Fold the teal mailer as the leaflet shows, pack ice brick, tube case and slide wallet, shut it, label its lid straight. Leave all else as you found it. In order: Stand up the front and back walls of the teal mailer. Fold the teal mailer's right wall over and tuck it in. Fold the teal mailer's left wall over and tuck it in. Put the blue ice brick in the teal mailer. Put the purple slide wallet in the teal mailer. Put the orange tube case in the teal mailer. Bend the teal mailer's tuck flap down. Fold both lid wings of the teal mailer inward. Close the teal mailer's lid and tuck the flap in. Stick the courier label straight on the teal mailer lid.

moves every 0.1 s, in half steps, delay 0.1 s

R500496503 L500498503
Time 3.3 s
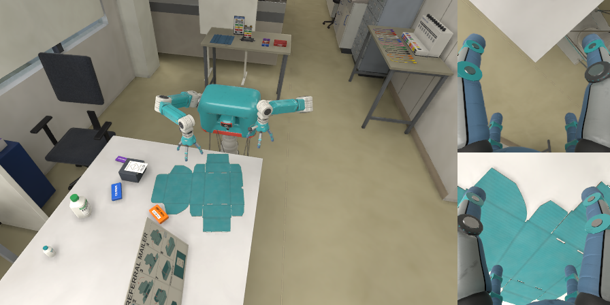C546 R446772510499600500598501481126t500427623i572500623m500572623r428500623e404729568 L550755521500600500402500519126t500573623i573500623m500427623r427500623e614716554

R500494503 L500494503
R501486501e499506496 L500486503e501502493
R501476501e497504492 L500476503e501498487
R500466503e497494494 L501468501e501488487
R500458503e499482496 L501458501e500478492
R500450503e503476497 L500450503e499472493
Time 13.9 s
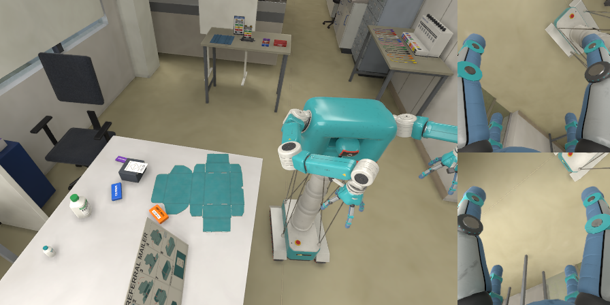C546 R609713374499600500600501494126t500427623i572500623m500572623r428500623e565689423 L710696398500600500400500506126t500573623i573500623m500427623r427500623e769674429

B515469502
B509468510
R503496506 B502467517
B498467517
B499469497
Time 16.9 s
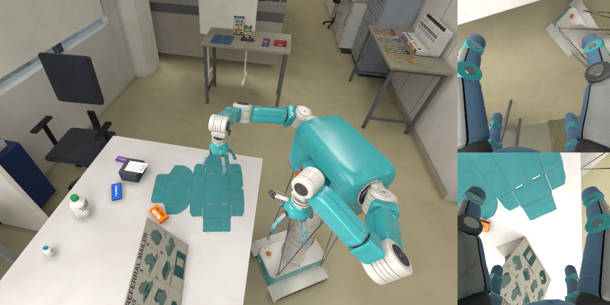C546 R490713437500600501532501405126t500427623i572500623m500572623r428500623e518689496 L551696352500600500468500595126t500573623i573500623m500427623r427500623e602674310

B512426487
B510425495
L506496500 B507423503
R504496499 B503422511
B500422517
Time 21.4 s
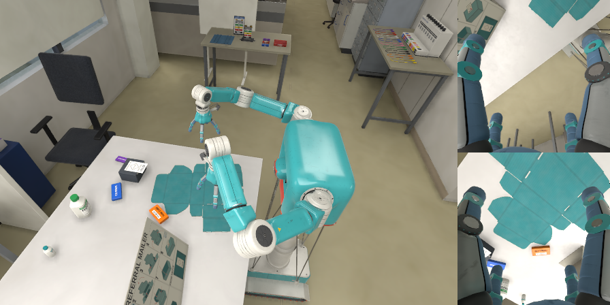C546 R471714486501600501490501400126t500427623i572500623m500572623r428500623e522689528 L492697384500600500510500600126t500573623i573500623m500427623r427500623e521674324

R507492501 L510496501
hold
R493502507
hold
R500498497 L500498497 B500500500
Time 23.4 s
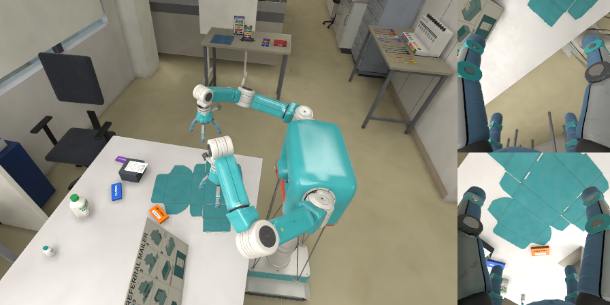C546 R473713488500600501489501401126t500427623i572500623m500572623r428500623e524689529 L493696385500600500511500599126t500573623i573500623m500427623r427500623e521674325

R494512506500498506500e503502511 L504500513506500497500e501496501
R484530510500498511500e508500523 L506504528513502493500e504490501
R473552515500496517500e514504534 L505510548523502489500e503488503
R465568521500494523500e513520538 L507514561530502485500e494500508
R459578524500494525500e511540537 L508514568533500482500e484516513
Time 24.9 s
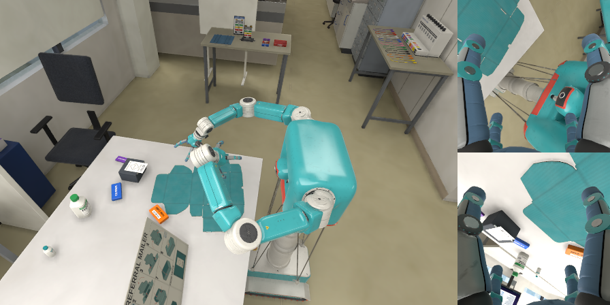C546 R444766503446584497505499400126t500427623i572500623m500572623r428500623e532718545 L495700428532570564489436576126t500573623i573500623m500427623r427500623e512687334

R459574521500494525500 L486488551527484479500
R469558517501496521500 L483488548526482477500
R480540511500496514500 L479488547526480477500
R490518504500498508500 L476488544524480479500
L473488541524480479500
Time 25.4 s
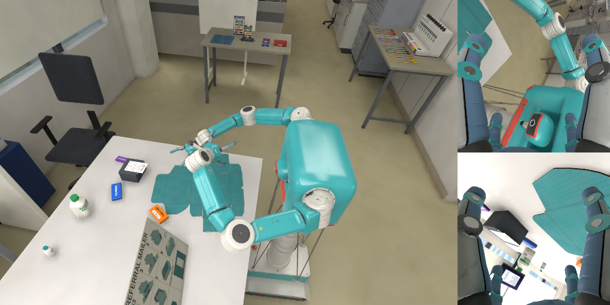C546 R434784507431572493510500401126t500427623i572500623m500572623r428500623e534731543 L490697442532544584464424554126t500573623i573500623m500427623r427500623e509696338

L469490537521478479500
R503496500 L466494534521476479500
L462496532520476477500
L457500528518476476500
L455502525517474477500
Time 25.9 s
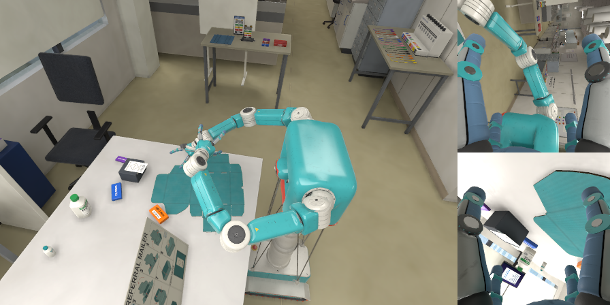C546 R433785508430571493510501401126t500427623i572500623m500572623r428500623e534731542 L480695452520521596440426529126t500573623i573500623m500427623r427500623e507704342

L455506522516474479500
L453510518514474477500
L452514517513472476500
L450518513510472476500
L450520510510472476500
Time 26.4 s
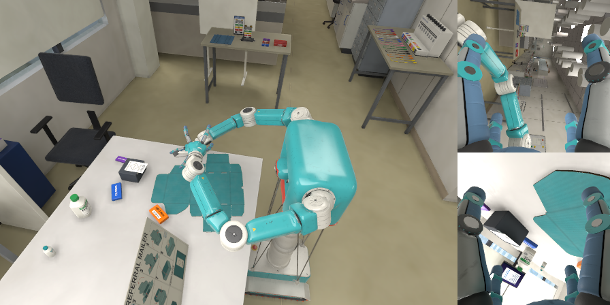C546 R433785508430571493510501401126t500427623i572500623m500572623r428500623e534731542 L466697458499505600421439502126t500573623i573500623m500427623r427500623e506710345

L449526508509472477500
L449532505507470476500
L450536501506470477500
L452540497504470476500
L452544494504470476500
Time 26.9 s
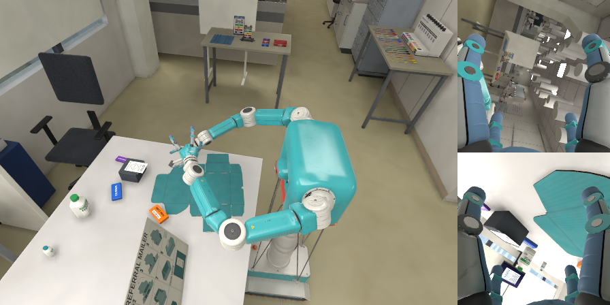C546 R433785508430571493510501401126t500427623i572500623m500572623r428500623e534731542 L451706460473500596412459475126t500573623i573500623m500427623r427500623e506712348

L453550493502470476500
L458554491500472475500
L460556489499472476500
L465562484497470475500
L469564483497470475500
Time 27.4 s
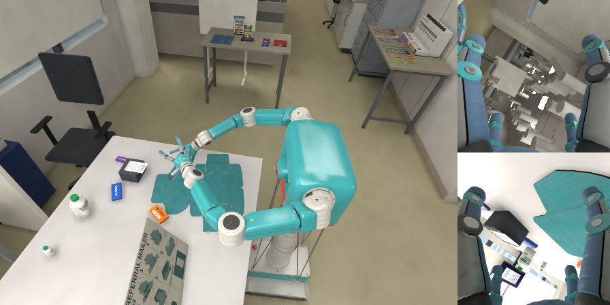C546 R433785508430571493510501401126t500427623i572500623m500572623r428500623e534731542 L438720457449508586415479452126t500573623i573500623m500427623r427500623e505706351

L473568481496470476500
L476572479493472476500
L479572476492472475500
L486574474492472475500
L493576473492472475500
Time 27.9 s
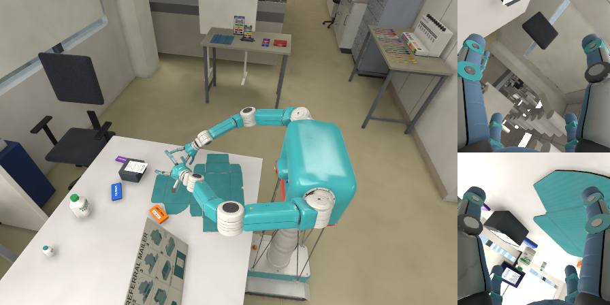C546 R433785508430571493510501401126t500427623i572500623m500572623r428500623e534731542 L430740452432525569428495431126t500573623i573500623m500427623r427500623e504699358

L497576472489472474500
L502576470489474474500
L506578469487474473500
L511578466486474474500
L517574466486476474500
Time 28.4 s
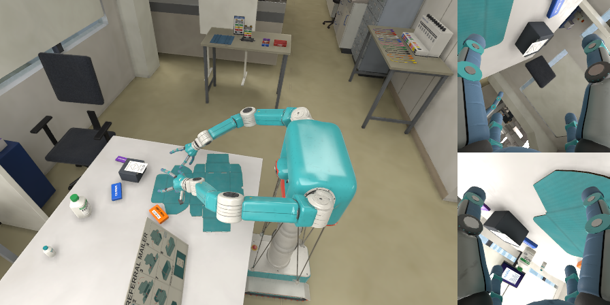C546 R433785508430571493510501401126t500427623i572500623m500572623r428500623e534731542 L429762443426548547447502415126t500573623i573500623m500427623r427500623e503696367

L523572466486476474500
L523568469486478474500
L520554475489482480500
L514536483492488486500e500516514
L510518490496494493500e499514501
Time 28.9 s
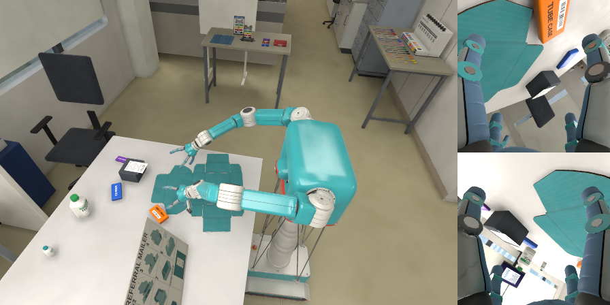C546 R433785508430571493510501401126t500427623i572500623m500572623r428500623e534731542 L434782435431568526466501406126t500573623i573500623m500427623r427500623e504697377

Le499508496
hold
hold
hold
hold
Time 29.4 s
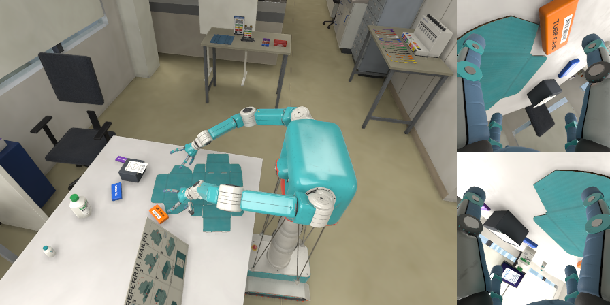C546 R433785508430571493510501401126t500427623i572500623m500572623r428500623e534731542 L435785433433571523468500405126t500573623i573500623m500427623r427500623e504698377

R503494500 L503496500
hold
L503494500
hold
hold
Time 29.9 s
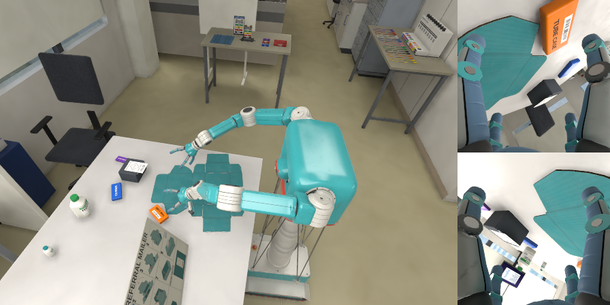C546 R433785508430571493510501401126t500427623i572500623m500572623r428500623e534731542 L435784433433571523468500405126t500573623i573500623m500427623r427500623e504698377

hold
R503510500 L503512503
R504526499 L504528507
R507538499 L506540509499498499500
R507538499 L504538510
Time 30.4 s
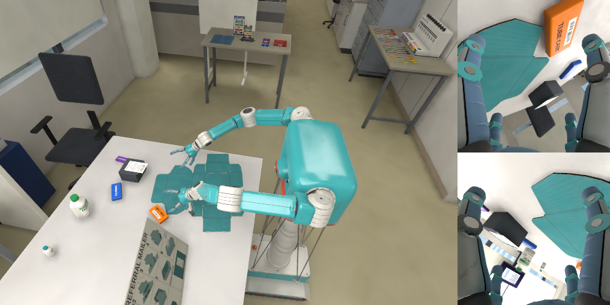C546 R434788507430571493510501401126t500427623i572500623m500572623r428500623e535732541 L436788434433571523468500405126t500573623i573500623m500427623r427500623e504701378

R506528494 L506528511499500501500
R507516487 L507516513
R510506482 L507504516
R513500479 L511504520
R527500476 L518504513
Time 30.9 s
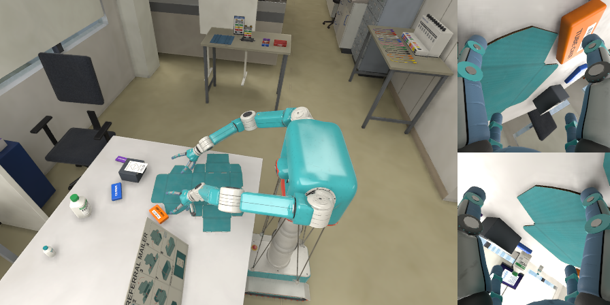C546 R435794505430571493511501401126t500427623i571500624m500572623r428500623e535736539 L437794437433571521469499405126t500573623i571500624m500427623r427500623e505707381

R543500475i503500499 L527502499i504500499
R557500475 L535500487i506500498
R565500475i506500498 L541500479i509500497e494486472
R569500473i508500497e525514528 L543500475i510500496e494486472
R569500473i510500496e524512524 L543500475i511500495
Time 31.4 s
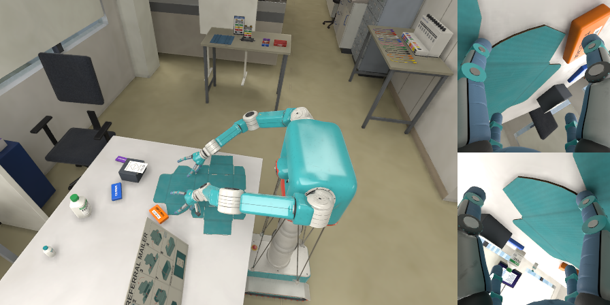C546 R446794499429570493511501401126t500427623i567500625m500572623r428500623e540740544 L443794436433571522469499405126t500573623i567500626m500427623r427500623e504705378

R569500473i512500495 L541500476i512500495
R571502472i513500495 L543502475i512500495
R571502472i514500494 L543502475i512500495
R571504472501500499500i515500493 L543502475i512500494
R568504472i516500492 L541502476i513500494
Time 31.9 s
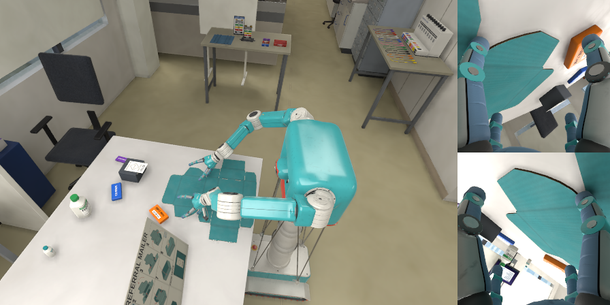C546 R463794492429570493510501401126t500427623i567500626m500572623r428500623e547744550 L453794430433571522469499405126t500573623i569500625m500427623r427500623e503703370

R562504475i517500492 L537502480i513500494
R550504482i518500492 L530502485i513500494
R535504487i519500492 L523502489i513500494
R521502493i519500491 L513500490e499496499
R514498500i518500491 L509496492
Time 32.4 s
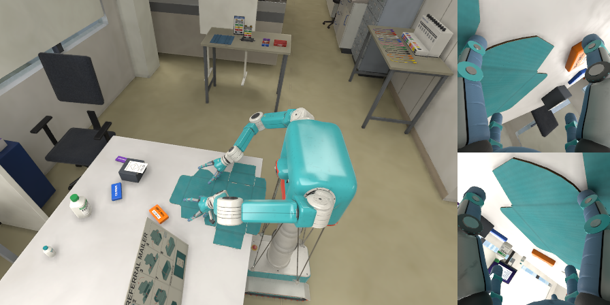C546 R476793486429570494511502401126t500427623i569500624m500572623r428500623e551747551 L461794426433571522469500405126t500573623i572500624m500427623r427500623e503702365

R508482509i517500491 L501480490i511500494
R506464514i515500491 L497460486
R500450517i504500498 L493448484i499500500
R500452517i491500505 L493450487i492500504
R501468510i488500507 L496468493i491500505
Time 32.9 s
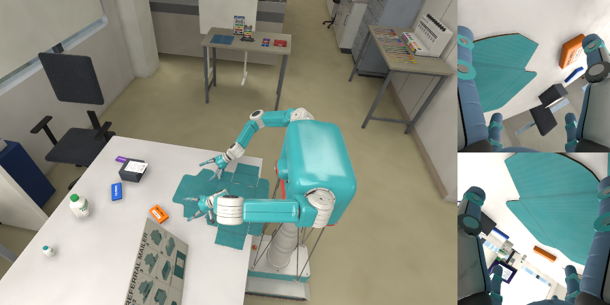C546 R478787488429571494510501401126t500427623i586500616m500572623r428500623e551744554 L460787423433571522469500405126t500573623i582500618m500427623r427500623e504695362

Ri489500505 L500488497
Li496500502
Ri497500501
B499500499
B491500496
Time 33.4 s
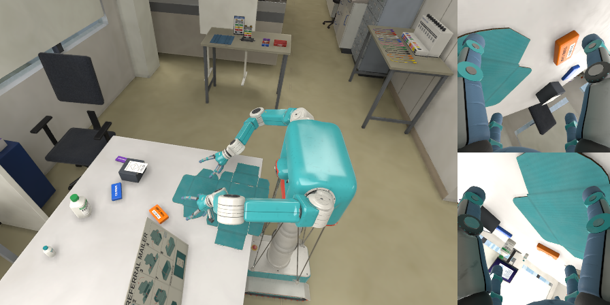C546 R478784489429571494510501401126t500427623i573500623m500572623r428500623e551742555 L459784422433571522469499405126t500573623i573500623m500427623r427500623e504692361

B476500490
B462501483
B452501479
R507494501 L507492501 B449500478
B452499477
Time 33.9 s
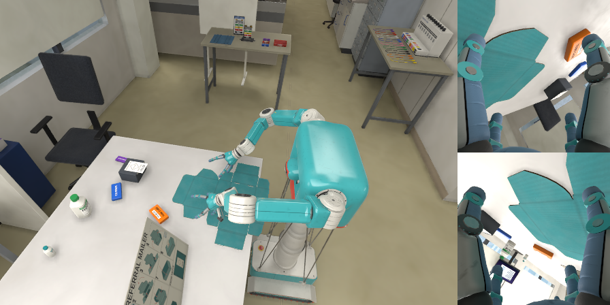C546 R495783491429571496507501400126t500427623i573500623m500572623r428500623e570742555 L474783424434571524466499406126t500573623i573500623m500427623r427500623e516692362

B463499478
B478499482
R496500499
hold
L494502500
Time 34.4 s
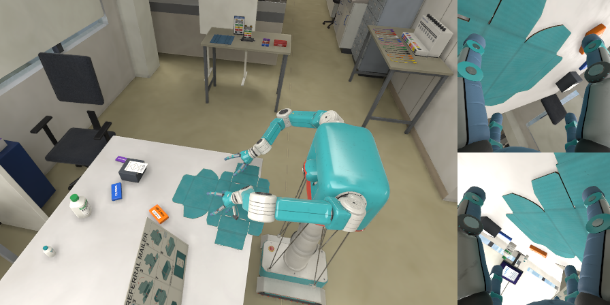C546 R514783494429570499503501400126t500427623i573500623m500572623r428500623e591742554 L490783428434571527461499408126t500573623i573500623m500427623r427500623e529692364

hold
hold
hold
L497500500
hold
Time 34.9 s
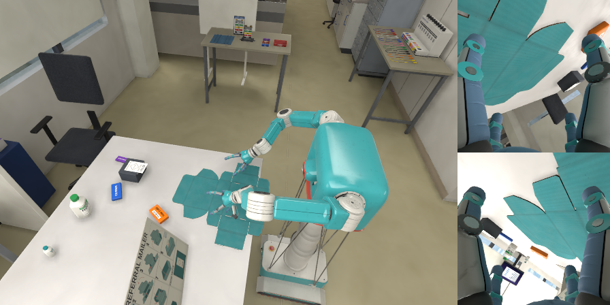C546 R514783494429571500502501400126t500427623i573500623m500572623r428500623e592742554 L490783429435571527461499408126t500573623i573500623m500427623r427500623e529692364

hold
hold
R511498492493502499500t500505500i495500500m500495500r505500500 L504500504500494494500t500492500i491500500m500509500r509500500 B500500500
R520500483484506499500 L507504507501486487500t500490501i493500502m500507502r507500502
R531500472477510497500t500505500i495500500m500496500 L513506513501480482500t500486504i478500505m500522505r522500505
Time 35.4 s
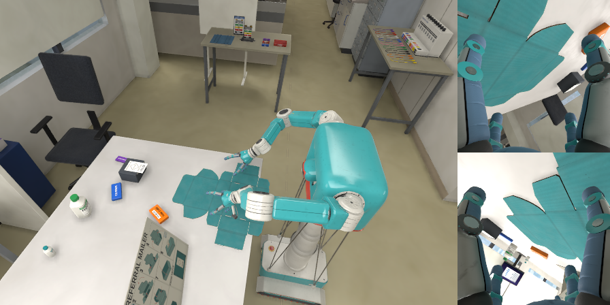C546 R514784494429571499501499400126t500429623i572500623m500571623r429500623e592742554 L489784429436572526462500407126t500571623i571500624m500429623r429500623e529692365

R540500463472512497500t500503500i495500500m500496500r504500500 L518508516502474476500t500498499i498500499m500503499r503500499
R545500461469514497500t500503500m500496500r504500500 L517508517502472476500m500499498r499500498
R545502461466514497500t500503500 L515510518502472476500m500494497r494500497
R544502459466514497500t500502501i495500501m500496501r504500501 L514510517502470473500t500499499i501500498m500499498r499500498
R545502458466514497500t500511502i481500502m500482502r518500502 L515510516502470473500t500490501i485500501m500515501r515500501
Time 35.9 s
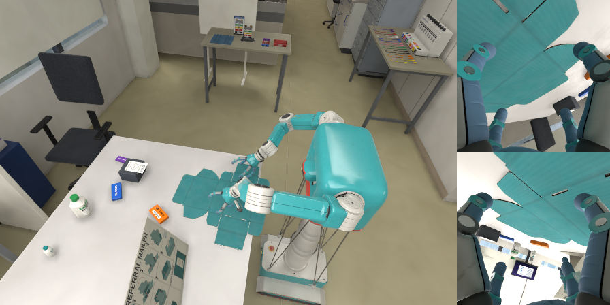C546 R524784484431571488490474404115t500435623i564500623m500564624r436500624e598750552 L493787433447584514485507401112t500563623i563500624m500438624r438500624e529692373

R545502461466514497500t500501501i496500501m500496501r504500501 L517510517503472475500t500475501i465500499m500535499r535500499
R545502461467512496500t500509501i487500501m500486501r514500501 L515510516503472475500t500501500i501500500m500498500r498500500
R544502459467512496500t500495498i510500498m500510498r490500498 L515510516502470473500t500508499
R545502458466514497500 L515510516502470473500m500481498r481500498
R547502459466514497500m500511498r489500498 L515510516503472475500i509500498
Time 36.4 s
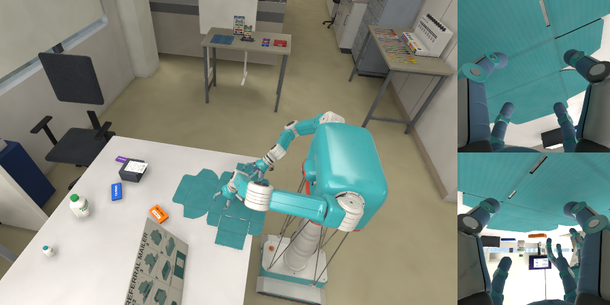C546 R534785474431568476478449417096t500443625i552500625m500552625r448500625e608761548 L497790437465593505512509401086t500552624i547500625m500453625r453500625e530697378

R547502459466514497500 L515510516503472475500m500497499r497500499
R544502459467514496500 L515512516502472473500
R544504459467514496500 L514512517502472476500
R545504461466512497500 L513518516502474479500
R547502459466512497500 L510526510501480482500
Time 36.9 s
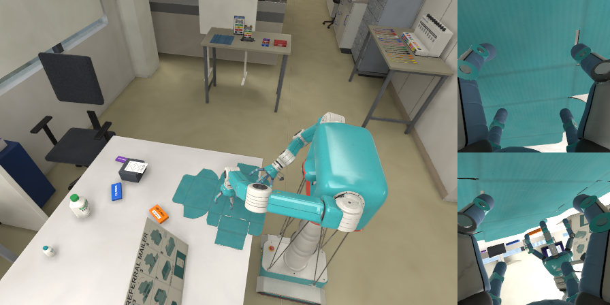C546 R547787462429560464465425443113t500437623i563500623m500563623r437500623e623773539 L502795442491600500542504409108t500560623i561500623m500439623r439500623e530706382

R547504459469514497500 L507538507501488490500
R544512462472512497500 L504544501501494496500e508534517
R535532470477508497500 L503540500
R526550480484506499500 L500530500
R513554490e534502492 L500522500
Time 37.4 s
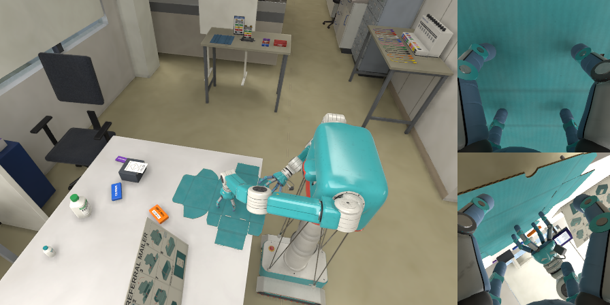C546 R559791452426552457458414469113t500437623i563500623m500563623r437500623e642779529 L504805443500600500552500414108t500560623i561500623m500439623r439500623e533715386

R501546499 L499518499
R494528503
Li499500501
hold
hold
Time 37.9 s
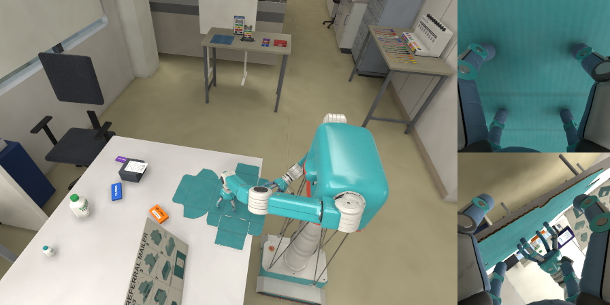C546 R560800451426550456458413473113t500437623i563500623m500563623r437500623e647779528 L504806443500600500552500415108t500561623i562500623m500440623r439500623e533717387

hold
Lm500499500
R494498500 Li498500501
R492500500 Lr500500501
hold
hold
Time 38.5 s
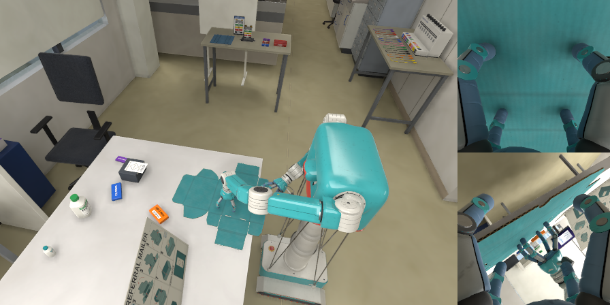C546 R560800451426550456458414472113t500437623i563500623m500563623r437500623e647779528 L504806443500600500552500415108t500561623i562500623m500440623r439500623e533717387

hold
R480496506 Lt500499500
R462492510 Li497500501
R459482510
R466468508
R477456506 Lt500499501
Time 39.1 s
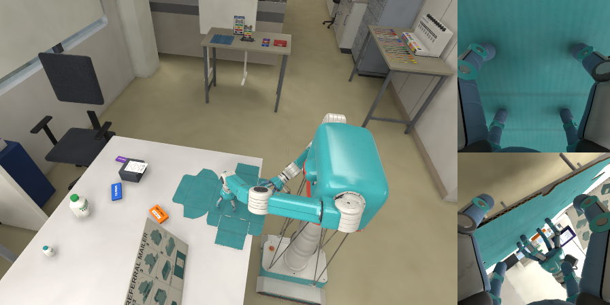C546 R554799452426550456458414473113t500437623i563500623m500563623r437500623e641779529 L504806443500600500552500415109t500561623i562500623m500439623r439500623e533717387

R480446506 L501518499i497500502
R477444506t500504501
R470446507t500505502 Li497500502
R463452508t500506502 Lt500498500r501500501
R456458510t500506502 Li496500501
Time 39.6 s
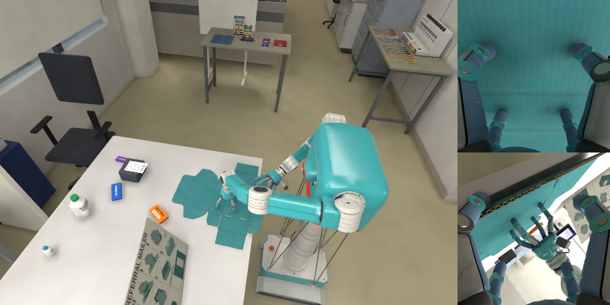C546 R549787454426551456457414473117t500433622i563500623m500563623r437500623e632778531 L504806444500600500553500415109t500561624i561500623m500439623r439500623e533717387

R449466511t500507502
R443476514t500509502
R439486515t500510502
R439496515t500510502
R443506514500500503500t500510502 Lr502500501
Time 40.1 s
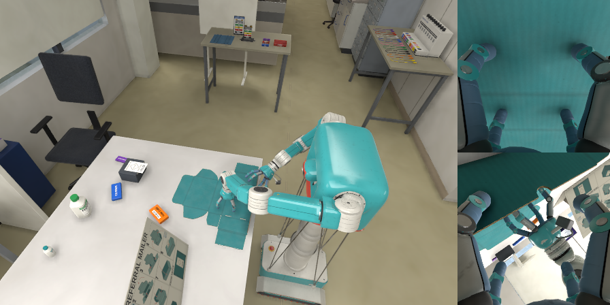C546 R537780456426551456457414473117t500433623i563500623m500563623r437500623e619775533 L504806444500600500553500415108t500561623i561500623m500439623r438500623e533717387

R448516512t500509502e473488510
R459514510t500507501
R472506508 Lt500499500i497500501
R486488506t500502500
R493470504t500501500 Lr503500501
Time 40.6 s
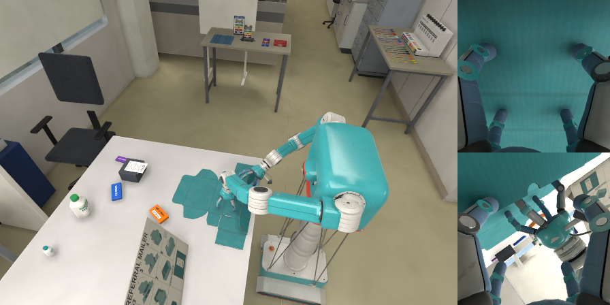C546 R527783459426551456457414473109t500441624i563500623m500563623r437500623e613773534 L504806444500600500553500415108t500561623i561500623m500439623r438500623e533717387

R503456500t500499500
R508448497t500497500
R508452497t500495499
R507462499t500496499
R504478499t500497499
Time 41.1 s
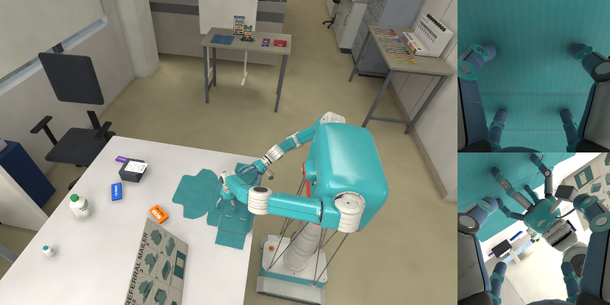C546 R528772459425550456458414473110t500440624i563500623m500563623r437500623e609771535 L504806444500600500553500415108t500561623i561500623m500439623r439500623e533717387

Li496500500
Rt500499500
hold
Li496500501
Lm500501500r504500500
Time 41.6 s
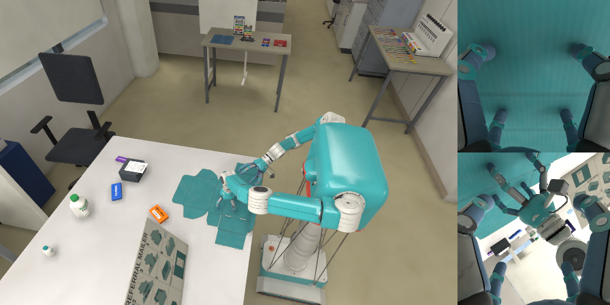C546 R529769458425550456458413473113t500437623i563500623m500563623r437500623e608770535 L504806444500600500553500415108t500561623i561500622m500439623r439500623e533717387

Lr504500501
Li495500502
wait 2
R497502500503500494500 L503502494t500491500i489500500m500510500r510500500
R497504500507500487500 L501484490501500499500t500488500i487500500m500513500r513500500
R497506500513500479500 L497462477506496494500i487500500m500513500r513500500
R499508499516500473500 L496446462511490492500t500494500i487500500m500513500r513500500
R499510499519500470500 L497450441516484487500t500496500i487500500m500513500r513500500
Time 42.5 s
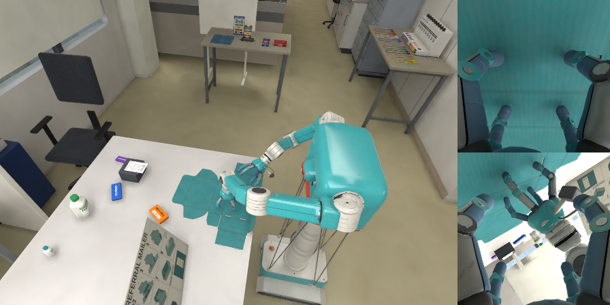C546 R528771459430559459450419469113t500437623i563500623m500563623r437500623e603769534 L503803441502600502553500415087t500550623i550500623m500450623r450500623e531714383

R496510499520500469500 L495460426520478483500t500496500i488500500m500512500r512500500e485476394
R494512500520500469500 L493466419523476480500t500494500i488500500m500512500r512500500e493484388
R497510500519500468500 L492468418526476480500t500492500i488500500m500512500r512500500e502492388
R499510501520500469500 L493472422526476480500t500488500i488500500m500512500r512500500
R497510500520500469500 L493478425523476480500t500488500i488500500m500512500r512500500
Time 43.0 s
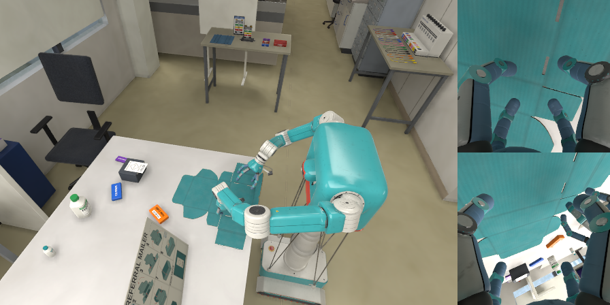C546 R527774459448580470432440458113t500437623i563500623m500563623r437500623e589761529 L502793425513597519567505426065t500544623i534500623m500466623r465500623e528708356

R494512500520498469500 L493486431523476480500t500488500i488500500m500512500r512500500
R494512500519498468500 L495496438524476479500t500488500i489500500m500511500r512500500
R497512500520500469500 L496504442524476479500t500488500i495500500m500505500r505500500
R497512500520500469500e459462473 L496506445523476480500t500488500i495500500m500505500r505500500
R497516500519500470500e459456479 L495506446521476482500t500495498i490500496m500510496r510500496
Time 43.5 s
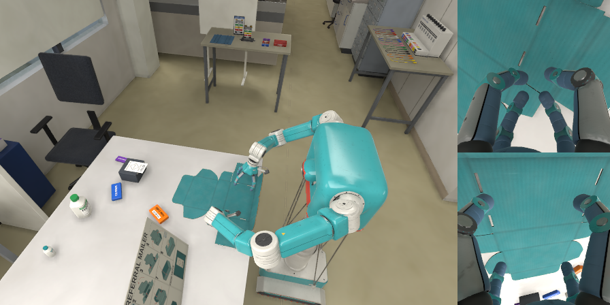C546 R526779460477597487418474449113t500437623i563500623m500563623r437500623e577754521 L500790406524585547585505447028t500524623i517500623m500483623r482500623e534714334

R496524501516500473500e465458484 L495506449521478482500t500485491i473500484m500526484r527500484
R497540500511500480500e479474487 L496506459517482486500t500498499i497500499m500503499r503500499
R499554499509500489500e493494487 L500502472513488490500t500491496i490500494m500510494r510500494
R501556501 L501500487507494496500t500486493i481500485m500521484r519500485
R503546500501500499500 L501498496t500504503i506500503m500495503r494500503
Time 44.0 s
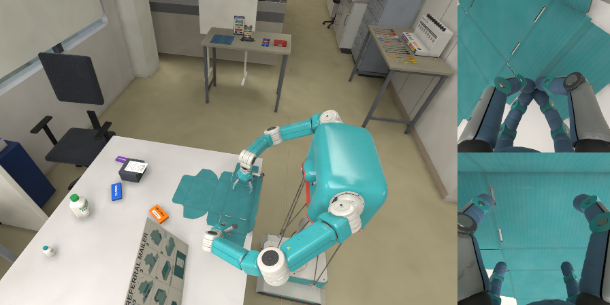C546 R525788460499600500415499447113t500437623i563500623m500563623r437500623e569746516 L498791394525572565593500464006t500512620i507500619m500492620r493500619e540721324

R503524500 Lt500506504i504500503m500497502r496500503
Lt500506505i510500505m500492504r491500505
Lt500502502i506500503m500495502
hold
hold
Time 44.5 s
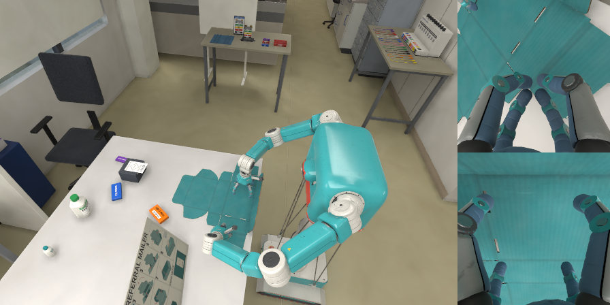C546 R526795460499600501415500447113t500437623i563500623m500563623r437500623e571748516 L498792394525571566594500465014t500515623i513500623m500487623r488500623e541721323

Li501500500
hold
R504496499
hold
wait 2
R501512501 L503502500506494494500
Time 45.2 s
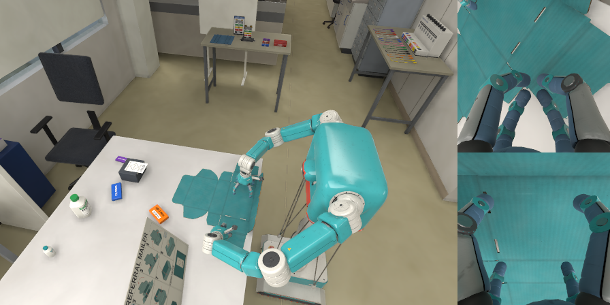C546 R526795460499600501415500447113t500437623i563500623m500563623r437500623e571748516 L498792394525571566594500465015t500515623i515500623m500486623r486500623e541721323

R501526501 L501504499510488490500
R503538500 L501508499516484487500
R504542501 L501508499520480483500e518542493
R506538500 L503510500521478482500e521552493
R507528499 L501512499521478482500e527554493
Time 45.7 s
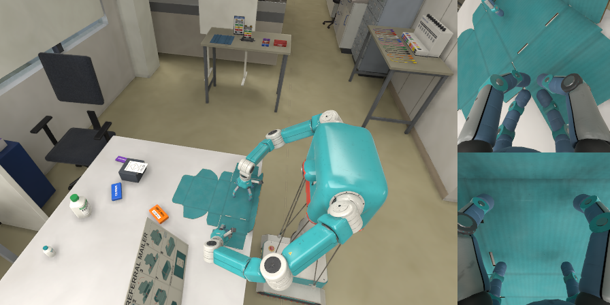C546 R526803460499600501415500447113t500437623i563500623m500563623r437500623e573751515 L498793394523561576597494475015t500514623i515500623m500486623r486500623e543727322

R506518497 L501512499523478483500e528554494
R504512499 L501510499523478483500e528552497
R503512500 L500510497521478482500e530550499
L500512500520478483500e530550502
Ri501500501 L500510500517482486500e528544503
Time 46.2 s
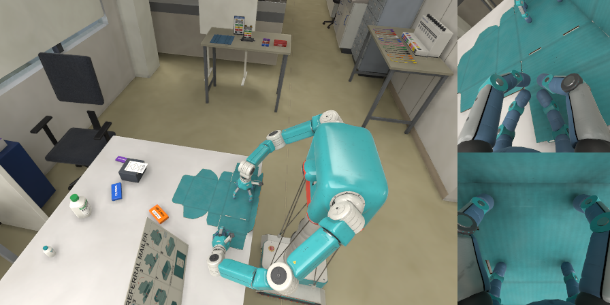C546 R527806460499600501415500447114t500436623i563500623m500563623r437500623e573752515 L498797394514539591598479495015t500514623i515500623m500486623r486500623e550741321

L500506500513486490500e523534503
L500502500507492493500
L500500500503498497500
Ri502500500 L500498500
hold
